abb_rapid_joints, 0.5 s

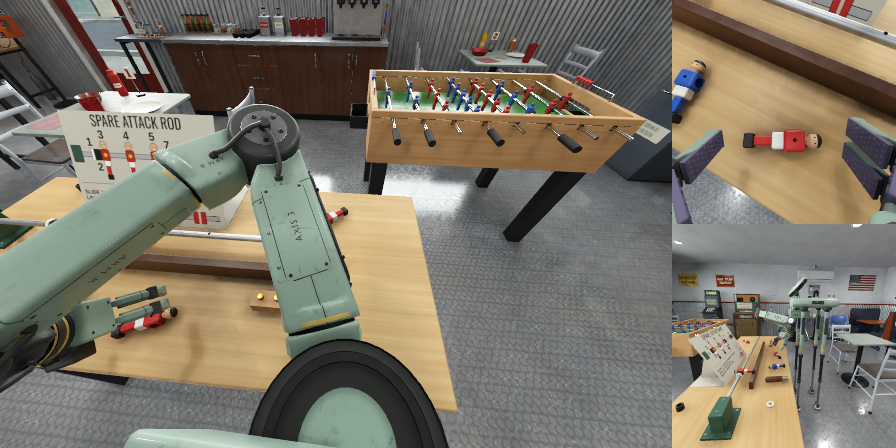R joints -19 112 -82 132 -98 100 122, 357 415 79, 51 28 -82, 48 -88 0, 120. Torso joints 605. Base. Camera 235 8 494, 67 7 -74, 10 -99 0
MoveAbsJ [-19.1,111.9,-82.2,131.5,-98.3,100.0,121.8], vmax, fine, tool0;
g_MoveTo 120.0;
Set_torso [605.2];
Set_base [0.0,0.0,0.0];

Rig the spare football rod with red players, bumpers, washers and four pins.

MoveAbsJ [-20.2,110.6,-85.6,131.8,-100.8,99.1,123.5], vmax, fine, tool0;
